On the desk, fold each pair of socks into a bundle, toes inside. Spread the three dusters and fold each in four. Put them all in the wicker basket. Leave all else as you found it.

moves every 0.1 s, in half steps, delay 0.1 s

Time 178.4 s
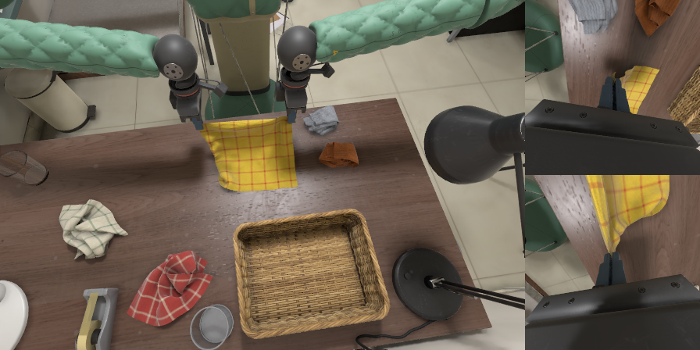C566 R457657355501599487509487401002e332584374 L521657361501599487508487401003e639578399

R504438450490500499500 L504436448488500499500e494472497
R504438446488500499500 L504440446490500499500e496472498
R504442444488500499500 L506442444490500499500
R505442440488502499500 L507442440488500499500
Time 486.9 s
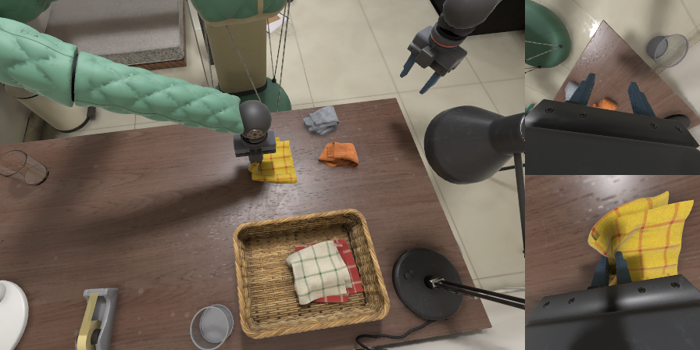C566 R496688345500600500599500512010e388566341 L603646382500600500557500418060e673572485

hold
R502500502
R500500502500500500495
R498500502500500500495
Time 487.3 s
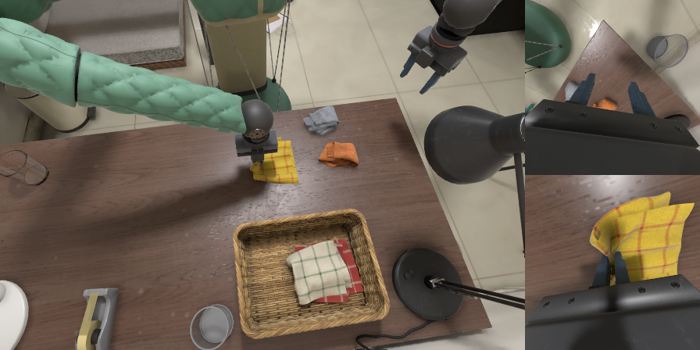C566 R497688345500600500599500512005e389566341 L603646382500600500557500418060e673572485

Re512502497
hold
hold
R498502502500500500490
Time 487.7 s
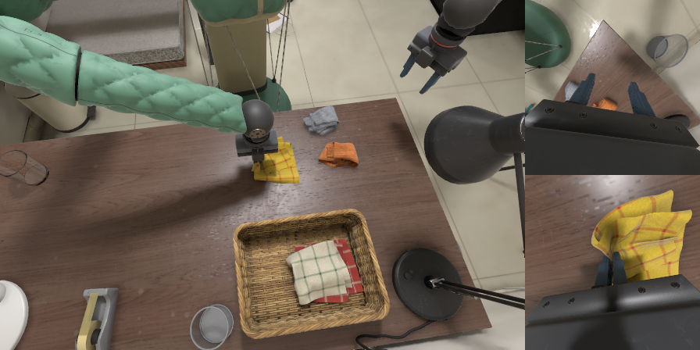C566 R497687345500600500599500512005e389565341 L603646382500600500557500418060e673572485

hold
hold
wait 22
R500484502500500496500
R502468502501500490500
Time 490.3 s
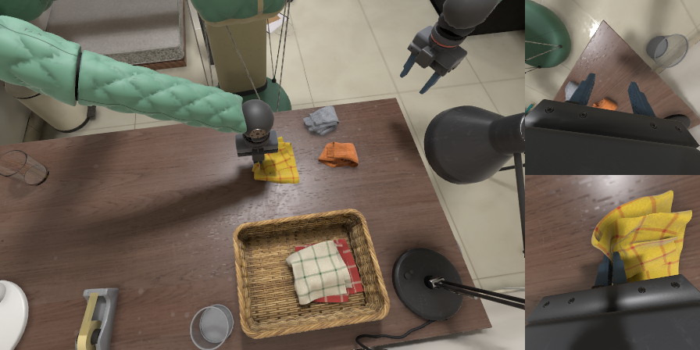C566 R497687345500600500599500513004e388565342 L603646382500600500557500418060e673572485

R504448502502502482500
R506436503502500478500
R512424501503500474500e448494518
R518424500505500472500e450496518
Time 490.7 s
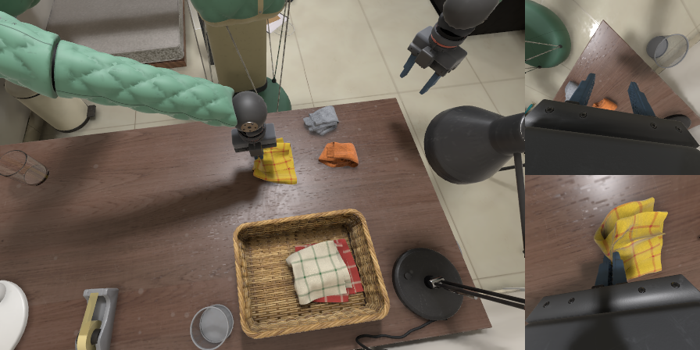C566 R498676345513599501598487512004e377563345 L603646382500600500557500418060e673572486

R522420498505500472500e450498518
R523422497503500472500e458504517
R521420490503500476500
R520420482502500480500
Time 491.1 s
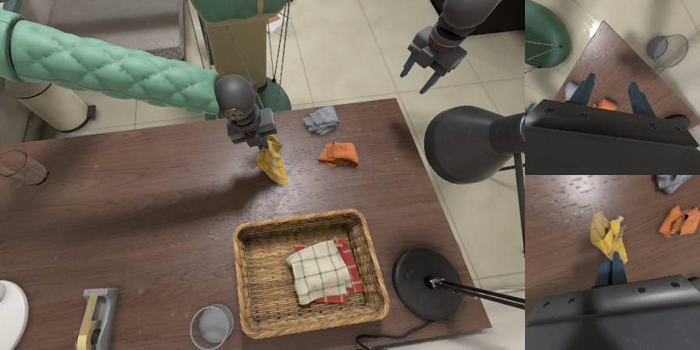C566 R503660344532595504594468512004e367561350 L603646382500600500557500418060e673572486

R521420474502500482500
R520422466502500482500e485500506
R521426460502500482500e494502503
R521432456502500482500e498510500
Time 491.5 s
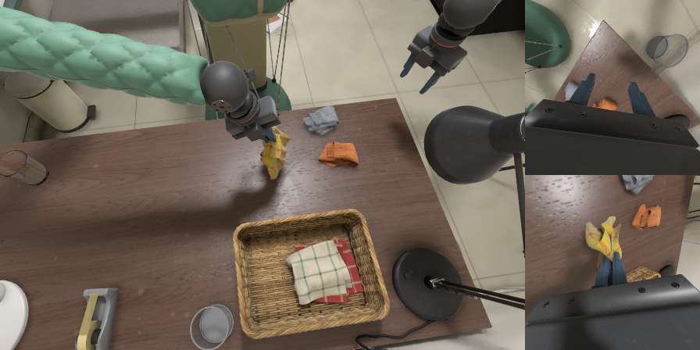C566 R508644338544590505589456511004e362560352 L603646382500600500557500418060e673572486

R521444456502500484500e502514496
R524452452502500486500
R524460448501500488500
R527462443501500490500
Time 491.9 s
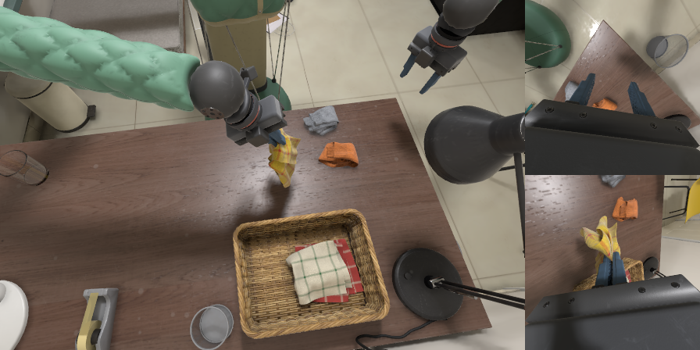C566 R513632327553585507584447511004e363562351 L603646382500600500557500418060e673572486

R527468439501500492500
R530470433501500492500e541516478
R532474431499500492500
R532478429499500492500
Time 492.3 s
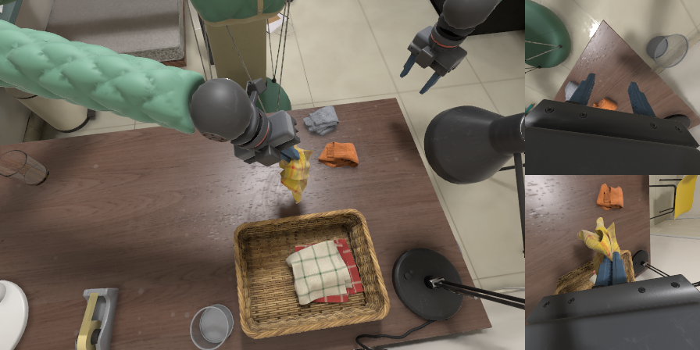C566 R519626313557582508581442510004e369564348 L603646382500600500557500418060e673572486

R534484431501500492500
R534492431501500494500e557528474
R536496432e563522475
R538500432e567524475
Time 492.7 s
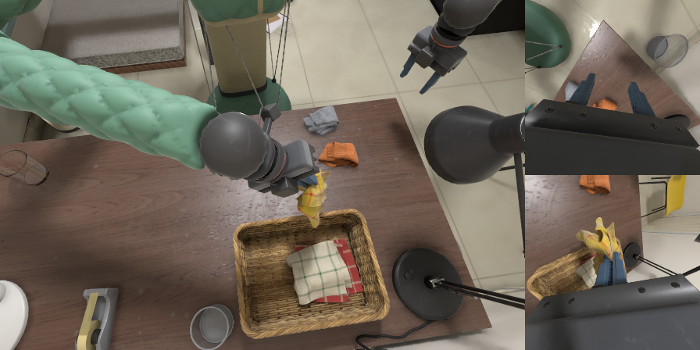C566 R527624298560579509579439510004e379568344 L603646382500600500557500418060e673572486

R540502432e575526474
R542504432e577528477
R539508436e575528480
R537512442e574530482
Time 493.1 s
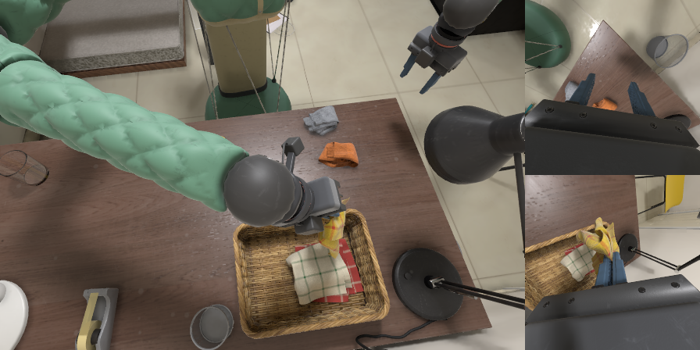C566 R536625283560579509579439510004e393572339 L603646382500600500557500418060e673572486

R536516448e574532484
R535524456e570536488
R530536463e568542488
R528546469e566542489
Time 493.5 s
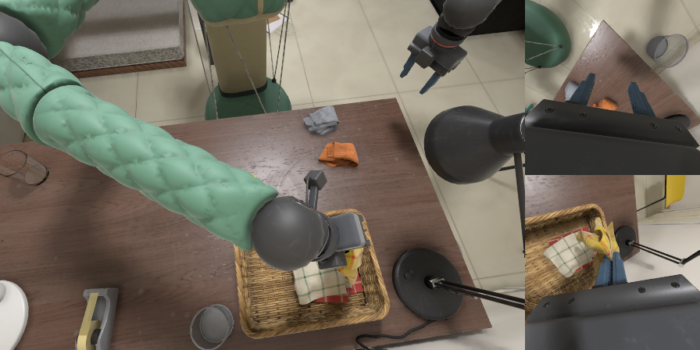C566 R544630272560579509579439510004e405577337 L603646382500600500557500418060e673572486

R519546478
R514534485
R507518493
R502504500
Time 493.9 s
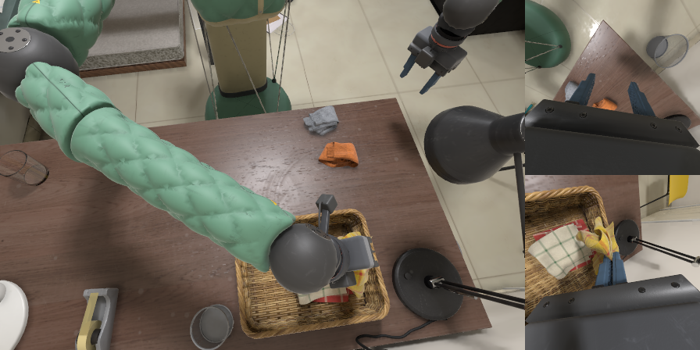C566 R548640267560579508579439510004e411582336 L603646382500600500557500418060e673572486

hold
hold
R498496502500500498500
hold
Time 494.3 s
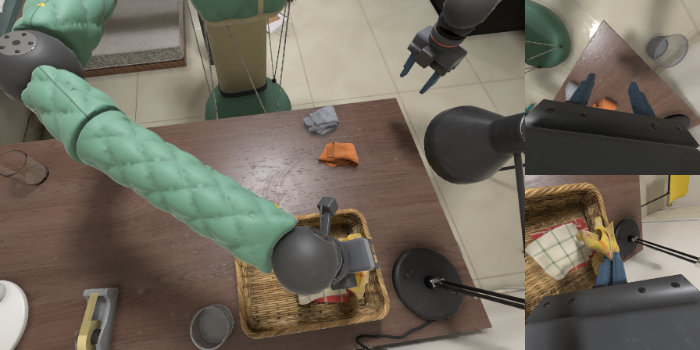C566 R549640268561579508578439510004e411582336 L603646382500600500557500418060e673572486

hold
hold
hold
hold
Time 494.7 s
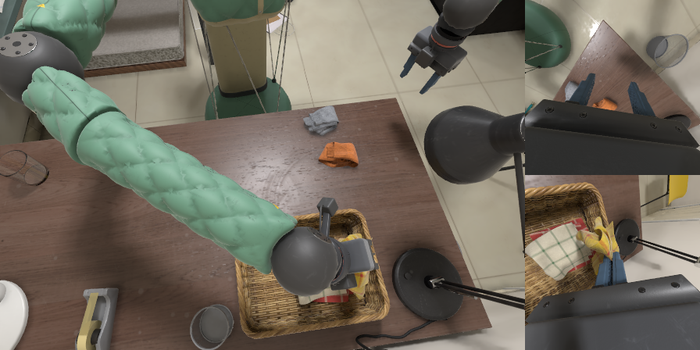C566 R549640267561579508578438510004e411583336 L603646382500600500557500418060e673572486

hold
hold
hold
hold
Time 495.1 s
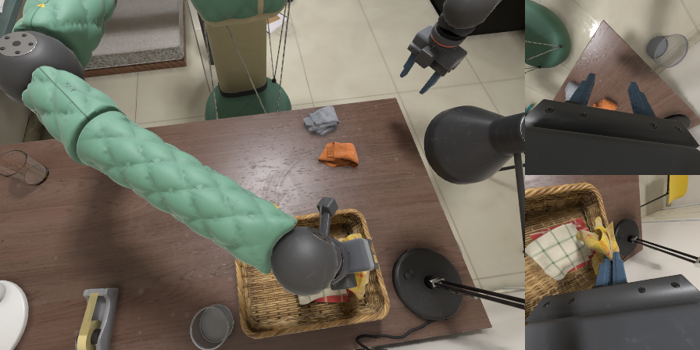C566 R549640267561579508578438510004e411583336 L603646382500600500557500418060e673572486

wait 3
R500498502499500506500
R502498502496500514500
R506500501496500520500
R506504501495500524500
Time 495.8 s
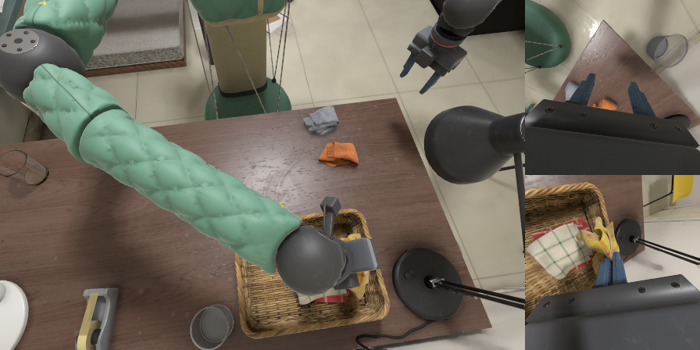C566 R549640267556583507582444511004e415579336 L603646382500600500557500418060e673572486

R510506503497500528500
R506508501496500532500
R506510501496500534500
R504508500494500532500
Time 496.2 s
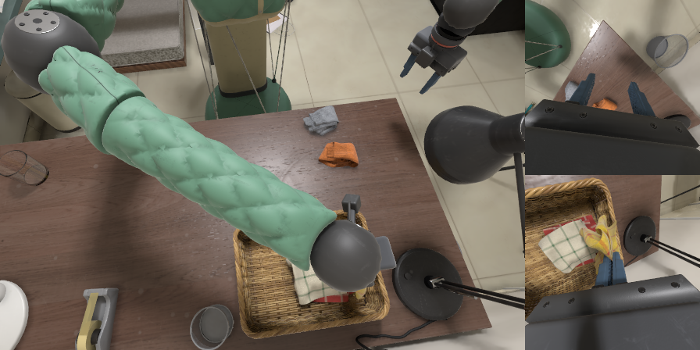C566 R552643267537593505592463512004e428572337 L603646382500600500557500418060e673572486

R504510502495500530500
R502510502495500528500e583494511
R500510502495500524500e577498511
R500508502498500518500
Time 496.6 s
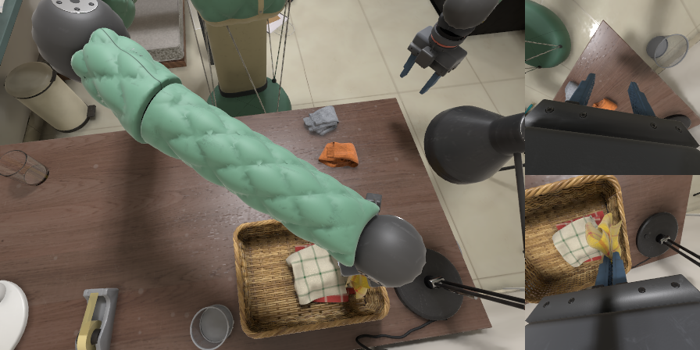C566 R553646267517599502598483513004e441568338 L603646382500600500557500418060e673572485

R498502502499500510500
hold
hold
hold
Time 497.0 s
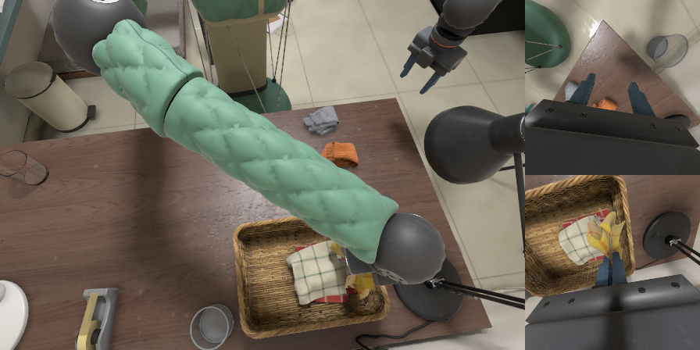C566 R553647267510599502599490513004e444567339 L603646382500600500557500418060e673572485

hold
hold
hold
hold
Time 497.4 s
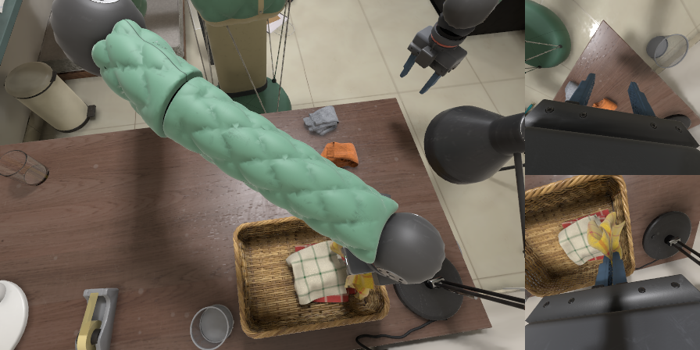C566 R553647267510599502599489513004e444567339 L603646382500600500557500418060e673572486

hold
hold
hold
hold
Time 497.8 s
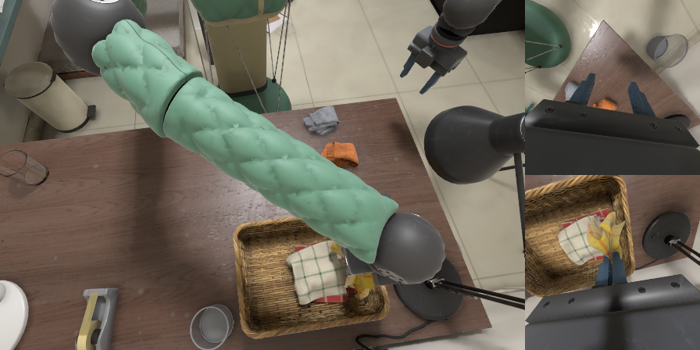C566 R553647267511599502599489513004e444567339 L603646382500600500557500418060e673572486

hold
hold
hold
R498498502
R498506502501500494500
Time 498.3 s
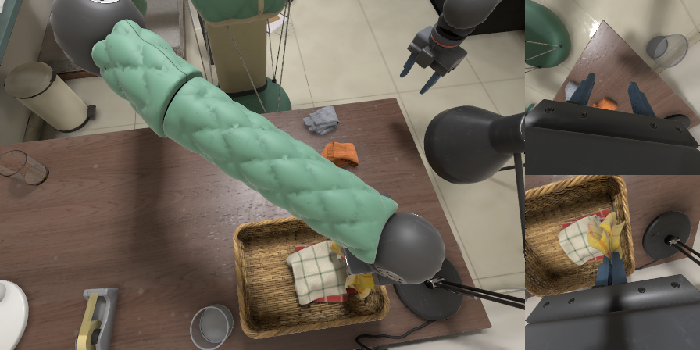C566 R553647267511599502599489513004e444567339 L603646382500600500557500418060e673572486

R500512502502500484500
R496520502503500476500
R494524501503500472500
R488526501503500470500
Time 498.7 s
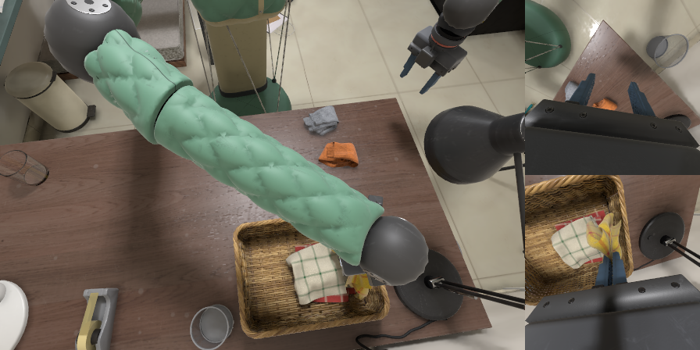C566 R553651267523597503596477513004e435573337 L603646382500600500557500418060e673572485

R482526500503500470500
R474524499505500474500
R468518496504500478500
R464512496502500480500
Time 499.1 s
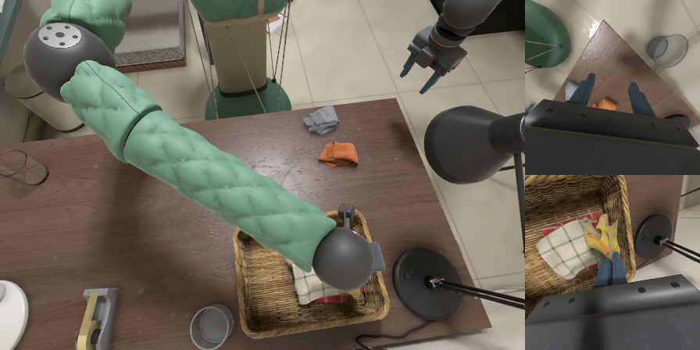C566 R549657267541591506590459512004e422582335 L603646382500600500557500418060e673572486

R462510498502500482500
R460508497502500484500
R460508496502500486500
R460510496501500490500e478528502
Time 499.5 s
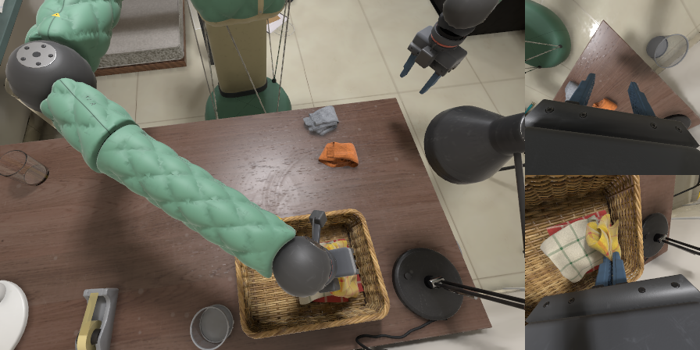C566 R541659266552585507584448512004e410589336 L603646382500600500557500418060e673572486

R460512496501500494500
R460514496501500494500
R462516498
R460518496
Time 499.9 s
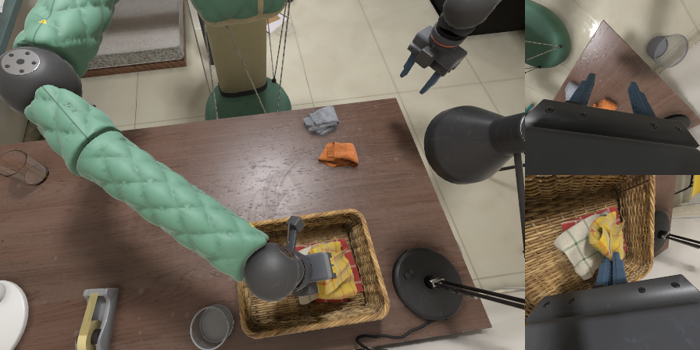C566 R533663264556583507582444511004e402592337 L603646382500600500557500418060e673572486

R460520496500500504500
R462524496499500506500
R464528496499500510500
R468530496498500514500
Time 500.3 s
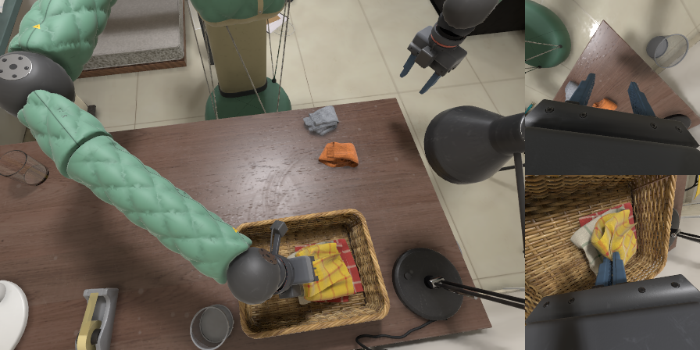C566 R525668263553584507583446511004e399593337 L603646382500600500557500418060e673572486

R476528497498500516500
R482524500498500516500
R486518500497500512500
R492508501497500508500
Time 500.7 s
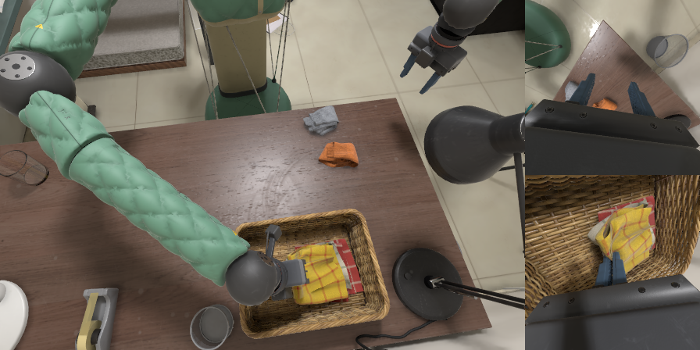C566 R521675262544590506589456512004e401592337 L603646382500600500557500418060e673572486

R496500502
hold
hold
R498498502500500502510
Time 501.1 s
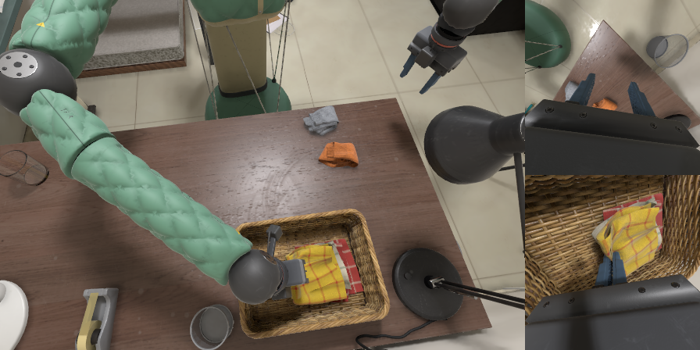C566 R520676262542591505590458512004e402592337 L603646382500600500557500418060e673572486

R498498502500500504500
R500496502499500506500
R498496502499500508510
R498496502499500508500e535492496
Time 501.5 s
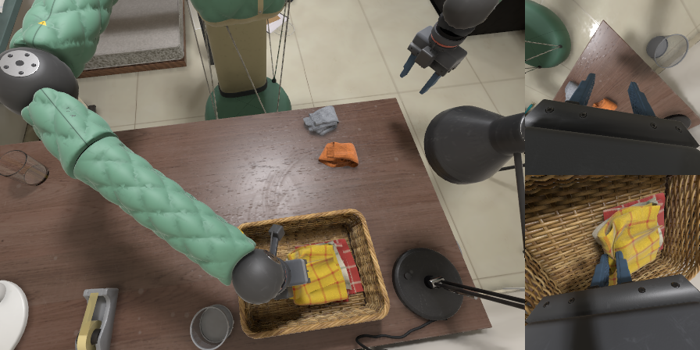C566 R521676262538593505592462513023e404590337 L603646382500600500557500418060e673572486

R498496502499500510509e534492498
R498494502497500512500
R500492502496500514503
R498478502498502518500
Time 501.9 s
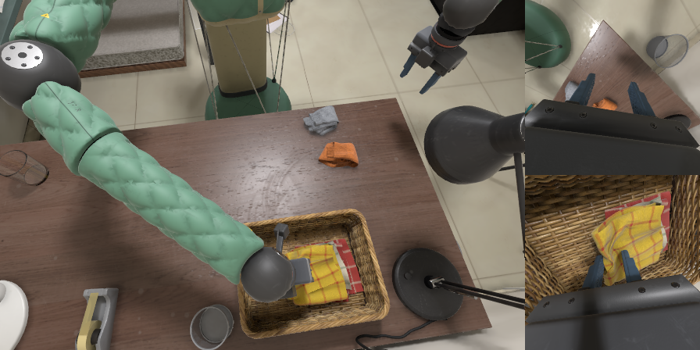C566 R521675262530595504595470513035e408585336 L603646382500600500557500418060e673572486

R496466502497500524500
R500458502497500524500
R502460504498500522500
R504464504498500518500
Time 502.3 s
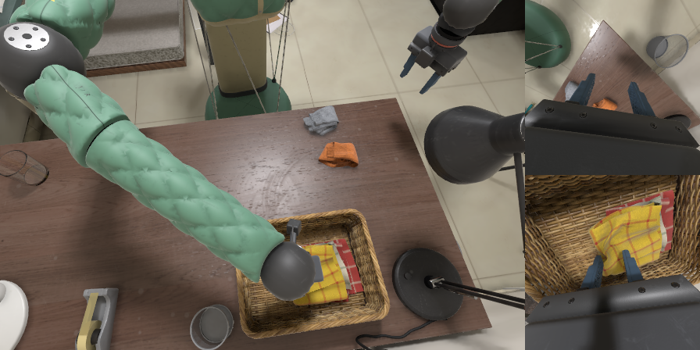C566 R521668262514599502598486513035e416577336 L603646382500600500557500418060e673572486

R506466505498500516500
R506472503498500514500
R506478505497500510500
hold
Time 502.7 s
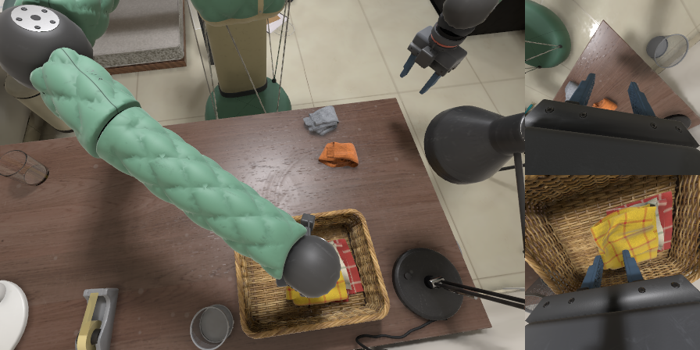C566 R522663263504600501599496513035e422572336 L603646382500600500557500418060e673572486

hold
R498496502
hold
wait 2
R497478510500506502503
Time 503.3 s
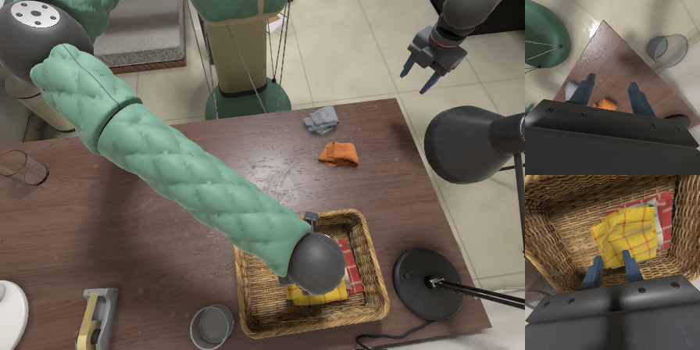C566 R523662263504600500599496513035e422572336 L603646382500600500557500418060e673572486

R498458518500512504507
R501450530500518504500e518468504
R503456543502524504511e518470504
R508462557500530504500
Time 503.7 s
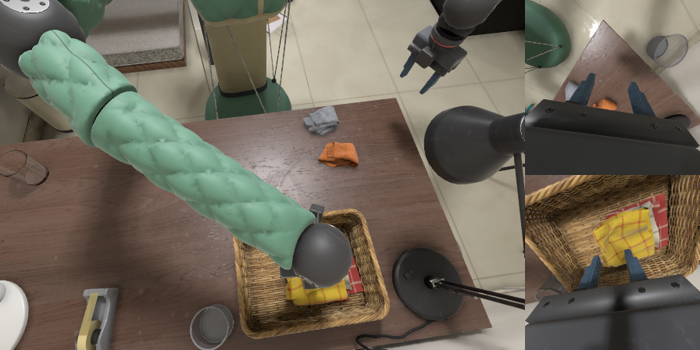C566 R523655267501600500600499503048e421563338 L603646382500600500557500418060e673572486

R510474568500534502505
R512480574500534500500
R513482578502534498506
R517486582502536498500e509478505
